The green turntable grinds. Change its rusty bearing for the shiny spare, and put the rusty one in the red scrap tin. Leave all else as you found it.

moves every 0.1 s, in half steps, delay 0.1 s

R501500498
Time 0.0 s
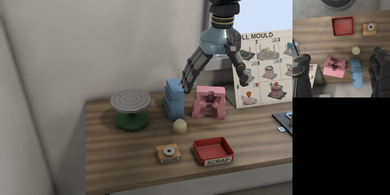C533 R551603434500600500400500497152t500408676i530590678m500590678r470590678e579456349

R489502503
R469504511
R442508521500498500500
R421510528500496500500
R409512533
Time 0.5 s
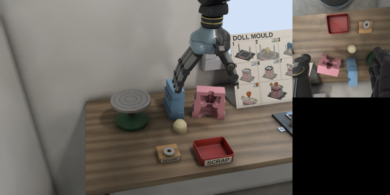C533 R542604438500600500400500496152t500408676i530590678m500590678r470590678e577458352

R402512535500496500500
R401512537
R401512537502496501500
R401512537502496501500
R401512537502496501500
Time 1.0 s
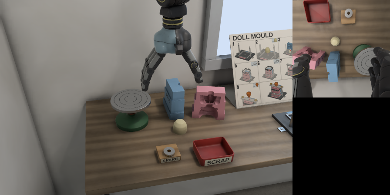C533 R516607448500600499400500493152t500408676i530590678m500590678r470590678e565467363

R401514537
R403516537502496501500
R406522534
R413532532502496501500
R435536523
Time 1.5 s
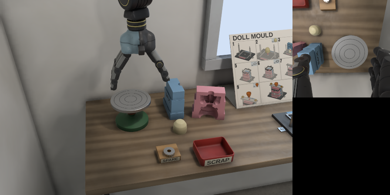C533 R489611459501600499400501490152t500408676i530590678m500590678r470590678e550481374

R462538513
R486528504
R498512499
R501500498
hold
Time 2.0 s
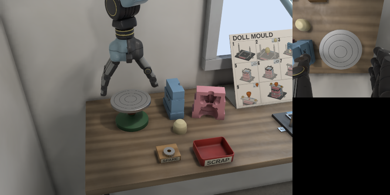C533 R482618462501600500401501489152t500408676i530590678m500590678r470590678e543489379

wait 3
R501500496
hold
hold
R501504496
R503522497
R505542497
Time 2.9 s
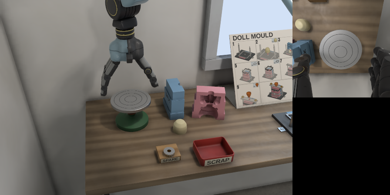C533 R482618461500600500401500489152t500408676i530590678m500590678r470590678e543489379

R503554497
R501556498
R501548496
R501536496
R499520496
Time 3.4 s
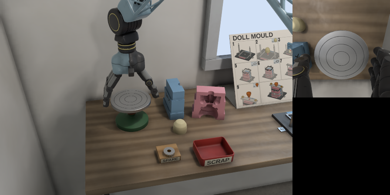C533 R483631462500600500401500489152t500408676i530590678m500590678r470590678e542495383

R499506497
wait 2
Rt500501500i500499500m500499500r500499500
Rt500505500i500495500m500495500r500495500
Rt500508500i500492500m500492500r500492500
Rt500510500i500490500m500490500r500490500
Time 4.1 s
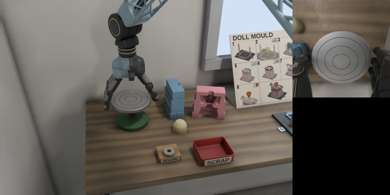C533 R483633461500600500401500489152t500409676i530588678m500588678r470588678e541496384

Rt500503501i500499500m500499500r500499500
Rt500513504i500496502m500494502r500496502
Rt500527507i500490504m500486505r500490504
Rt500536506i500483504m500481505r500483504
R499498497m500479505
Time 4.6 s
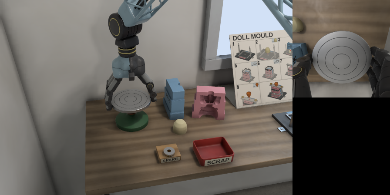C533 R483633462500600500401501489143t500418678i530580680m500584678r470580680e541496383

R499484497t500535503i500484502m500476504r500484502
R499464497
R499442496
R497436489m500477504
R487454458499498502500
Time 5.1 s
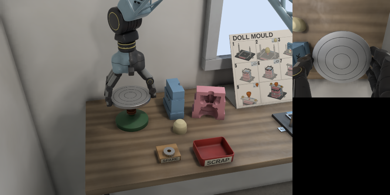C533 R483627461501600500401501489142t500418678i530578680m500583679r470578680e542493381

R477482425500496500500
R473512404t500533504r500485503
R470534401500498500500
R470548406500496500500
R474554409t500531504i500486503m500478505r500486503
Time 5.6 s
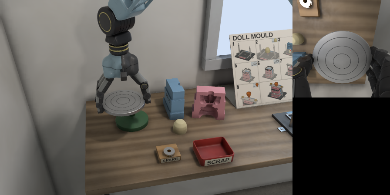C533 R476627440500600500401500487142t500419678i530579680m500584678r470578680e538483372

R477560418
R480564432498498499500
R489560458
R497548482500498500500
R502530494
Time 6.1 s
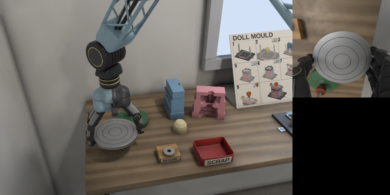C533 R471643424501600500401501485142t500419678i530579680m500584678r470579680e531487371

R501518496
R501506498
hold
Rt500532504i500484503m500477505r500485503
hold
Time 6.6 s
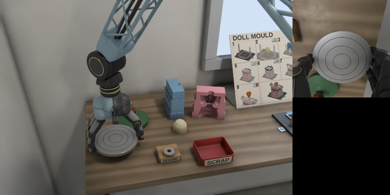C533 R471648424501600500401501484142t500419678i530579680m500584678r470579680e529490372

R501504498t500526504i500492502r500493502
Rt500521504i500496501m500481505r500495501
Rt500508503i500514497m500491503r500514497
Rt500500502i500527490m500501502r500528490
Rt500492499i500533485m500505500r500538482
Ri500527485r500526486
Rt500492498i500520486r500516489
Rt500493498i500513490r500510491
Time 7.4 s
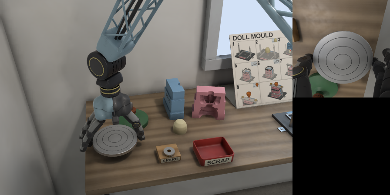C533 R471648424501600500401501484152t500414678i530612667m500590678r470615665e529490372

hold
R501496498t500500499m500498500
R501466498t500505500m500495500
R501436503t500509500m500492500
R508424526t500510499m500490499
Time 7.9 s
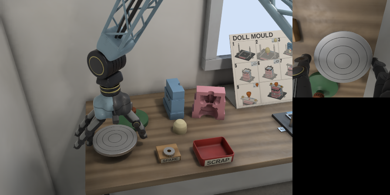C533 R471645424501600500401501484152t500410676i530624657m500588678r470624657e530488372

R518434553500498500500t500510499m500490499
R524450573t500508499m500490499
R525460584500498500500t500507500m500490500
R527470589500496500500t500506500m500489500
R528480587t500507500m500489500
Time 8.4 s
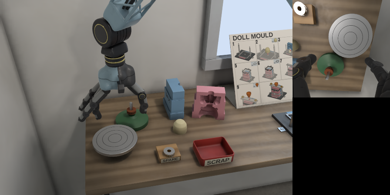C533 R476629439500600500401500483125t500424676i530624657m500572678r470625656e539484373

R528492585500498500500t500507499m500489500
R525502576500498500500t500508499m500489500
R516518552t500508500m500494501
R508526526t500508500m500494500
R502518507t500509500
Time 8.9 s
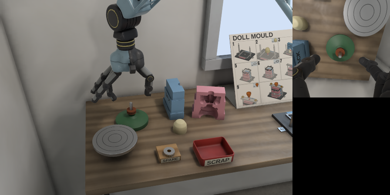C533 R482628461500600499402500481098t500435676i530624657m500556678r470625656e544495383

Rt500509500
Rt500506500i500498502m500487499r500499502
Rt500498500i500501500m500499500r500500501
Rt500499500m500502500
Rm500504501
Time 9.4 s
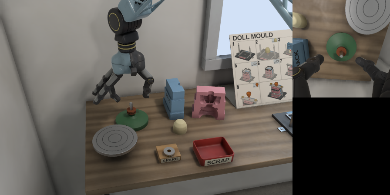C533 R483630461500600500402500481083t500442676i530625657m500548678r470625657e543495383

R501512498t500503500m500494500
R499532497t500506500m500489500
R499552497t500509500m500488500r500501499
R499560497t500511500m500490500e482554528
R501556498t500512500i500501499m500495500
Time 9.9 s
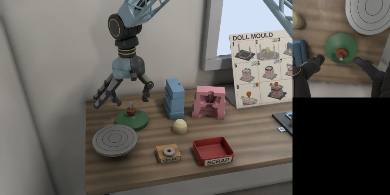C533 R482636462500600500402500481073t500446676i530624658m500542678r470624658e542498385

R501540498t500512500m500496500
R501524496t500501500m500498500
R501510498t500507499i500499500m500485497r500499500
Rt500501500i500501498m500499500r500502498
R501500498t500505500
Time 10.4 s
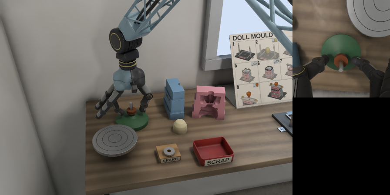C533 R482645461500600500402500481054t500457676i530623659m500534678r470622659e540503387

Rt500504500i500503497r500503497
Rt500503500i500505495m500496500r500504496
Rt500505500m500491500
Rt500507500m500488500
Rt500510500m500490500
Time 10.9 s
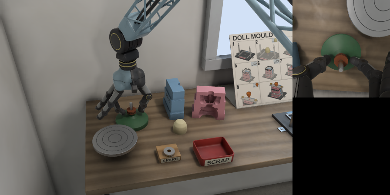C533 R482645462500600500402500481045t500462676i530619662m500530678r470620661e540503387

Rt500512500m500501500
Rt500501500m500498499
Rt500506498i500504496m500484495r500503497
Rt500517493i500501499m500464485r500499500
Rt500529487i500497502m500451473r500496503
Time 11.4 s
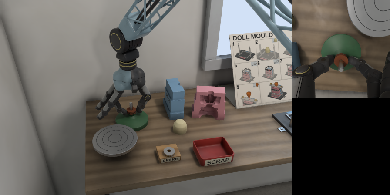C533 R482645461500600500402500481031t500470676i530618662m500525678r470620661e540503387

Rt500529487i500495504r500494504
Rt500531486i500495504m500452473r500495503
Rt500530487i500497502r500497502
R501490498i500498501
R501474498
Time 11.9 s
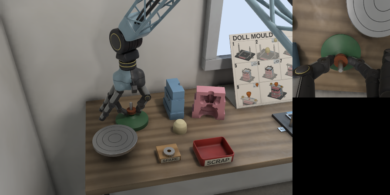C533 R482645461500600500402500480028t500472675i530610669m500523678r470606671e540503387

R501456498i500497502r500503498
R501446498i500495503
R501436498502498501500
R503432497
R520436485500492500500i500497502r500502498
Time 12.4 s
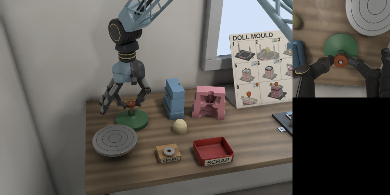C533 R482636461500600500402500480028t500472675i530605672m500523678r470605672e542498385

R549452461500484500500
R573478444500480500500
R585492436498478499500i500500499
R590502433498476499500
R589508435498476499500i500500499
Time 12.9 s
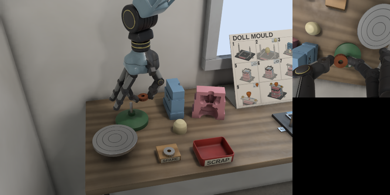C533 R496625451500600501406500466028t500472675i530602674m500523678r470602674e553483377

R590508433498478499500i500495502
R590508433498478499500i500493503
R590508433500476500500
R590508433500476500500
R590510433498478499500
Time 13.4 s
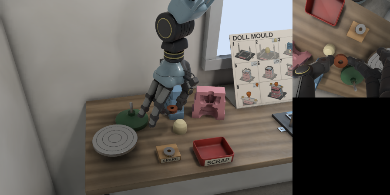C533 R521627434500600501416500446028t500472675i530596675m500523678r470601674e569471369

R587512434498478499500
R587518436498478499500
R584526439498478499500
R565534452498482499500
R538538468501486498500
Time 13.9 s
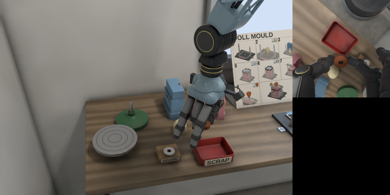C533 R545632417500600500429500429028t500472675i530596676m500523678r470601674e582465362

R518530485501492498500
R504514493
hold
hold
hold
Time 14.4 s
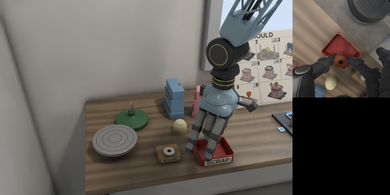C533 R550637413500600500434500425028t500472675i530596676m500523678r470601674e584466364

R501502498
hold
R501502498
hold
hold
R501522498
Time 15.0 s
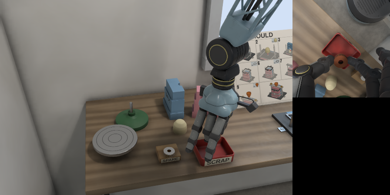C533 R550638413500600500434500425028t500472675i530596676m500523678r470601674e583466364

R500544500500502500500
R500558500
R501556498
R501546496
R499532497
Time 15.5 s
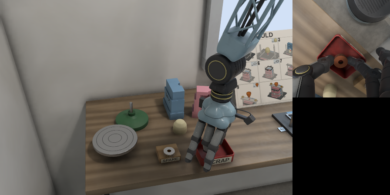C533 R551650414500600500433500425028t500472675i530595676m500523678r470601674e580473372

R499516497
hold
hold
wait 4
R498500499
hold
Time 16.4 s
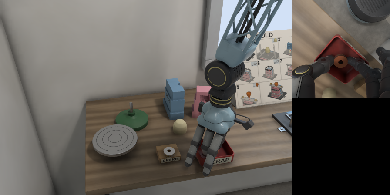C533 R551653413500600500434500425028t500472675i530596676m500523678r470601674e578476375

hold
hold
Rt500516495m500474490r500503498
Rt500500499m500499500r500501500
Rt500499500m500500501
Rm500500499
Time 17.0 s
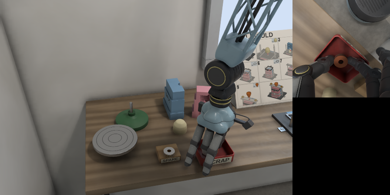C533 R550652414500600500434500425031t500470675i530596676m500525679r470601675e578476375

Rt500499500m500500499
Ri500502499m500500499
Rt500497500i500505498m500503499r500504498
Rt500497500
Ri500512494m500505500r500509494
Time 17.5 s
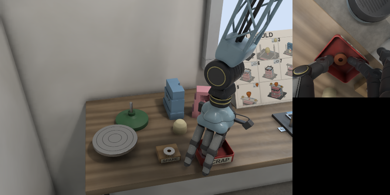C533 R550652414500600500434500425036t500468675i530598674m500527678r470604673e578476375

Rt500499500i500516490r500508495
R499494496t500501501i500516490r500514490
R499482496i500515489m500501500r500509493
R501466498i500511492r500507495
R501454498i500507494r500507494
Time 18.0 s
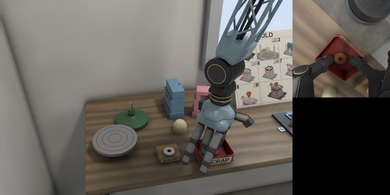C533 R550650413500600500433500425040t500467676i530619662m500531678r470616664e578474373

R499454497r500508493
R499464497i500502498
R499478497
hold
hold
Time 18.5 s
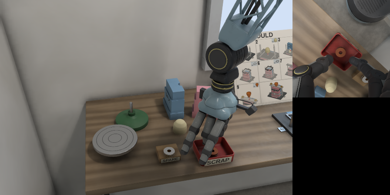C533 R550640414500600500434500425040t500467676i530624657m500531678r470624657e583468366

hold
R501502498
Rt500497501m500503501
Rt500482505m500517505
Rt500461505m500538505
Rt500448500m500551500
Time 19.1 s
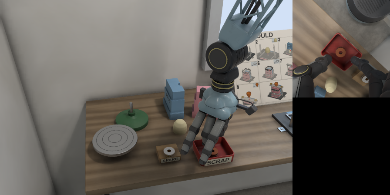C533 R550640414500600500434500425058t500459679i530624657m500540681r470625657e583468366

Rt500458496m500543495
Rt500475495
Rt500486496
hold
Rt500495498
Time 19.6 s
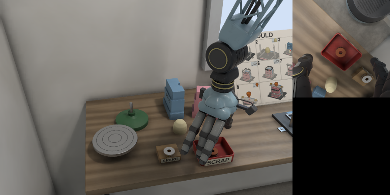C533 R550640414500600500434500425152t500411677i530624657m500589678r470625657e583468366

R497500497t500501499m500496500
R489500496t500506499m500493500
R482498496500502500500t500508500m500490500
R476498496t500510500m500490500
R470496496500502500500t500510500m500490500
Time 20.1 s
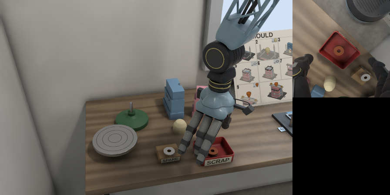C533 R548640413500600500433500426142t500416676i530624657m500581678r470625657e582468366

R463496496t500508500m500489500
R458494494500502500500t500507500m500489500e473512512
R456494494t500506500m500489500e471512511
R451494494500502500500t500507499m500489500e474514515
R451494494500504500500t500507499m500489500e476514515
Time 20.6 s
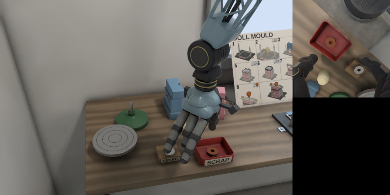C533 R537638412500600500432500427114t500427677i530624657m500564678r470625657e575467365

R451496494t500508499m500488500e478516516
R449498494502502501500t500508500m500488500e477516518
R451500494502502501500t500509500m500488497
R451502494500502500500t500509500m500489491
R454506493500502500500t500510500m500489487
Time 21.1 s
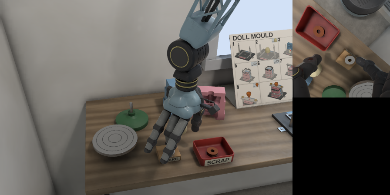C533 R524637411500600500430500429085t500438676i530624657m500546677r470625657e567468365

R460510493500502500500t500510500m500490485
R470514496500502500500t500509500m500496493
R478518497t500509496m500496495
R487518496t500510491
R493516496502502501500t500511486
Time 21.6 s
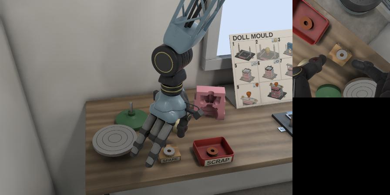C533 R515640410501600499429500430059t500452674i530624657m500534662r470625657e560471367

R499510497t500511485
Rt500504492
R501502498t500501496
Rt500500498
Rt500502499
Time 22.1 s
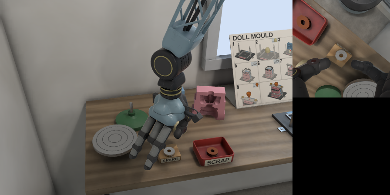C533 R514642410500600500428500431047t500463659i530624657m500533660r470625657e558472368

R499512497t500500503m500497499r500499501
R499530497t500502502i500495504m500493497r500495504
R498544499t500502500i500501500m500500499r500501500
R498548499t500502498i500501499m500502501r500501499
R499542497
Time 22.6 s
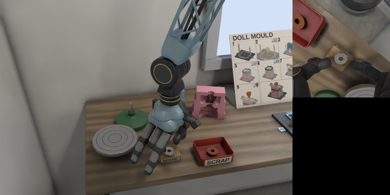C533 R514649411500600500428500431042t500465659i530623658m500530659r470623659e556476371

R501530498
R501518498
hold
hold
Rt500505500m500497501
Rt500508500m500494501
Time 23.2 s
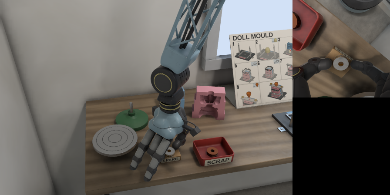C533 R514654411500600500428500431043t500466658i530625657m500532659r470624657e553480374

Rt500511500m500490501
Rt500502499i500500501m500497499
Rt500506497i500495504m500489495r500495505
Rt500510494i500493506m500481490r500493506
Rt500512494i500490509m500479490r500493506
